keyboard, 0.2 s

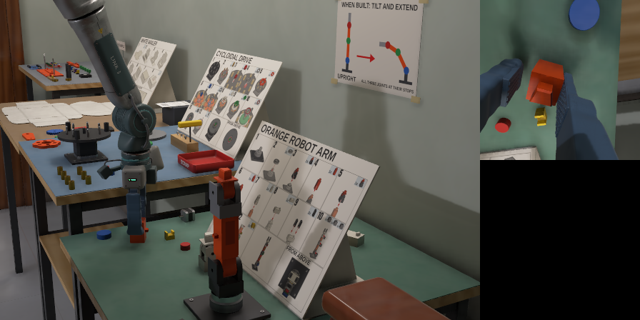R -235 530 1334, 0 100 1, -2 -1 100, 45. Base. Camera 567, 0 27 96, 100 0 0

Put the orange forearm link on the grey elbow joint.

> f1 x40
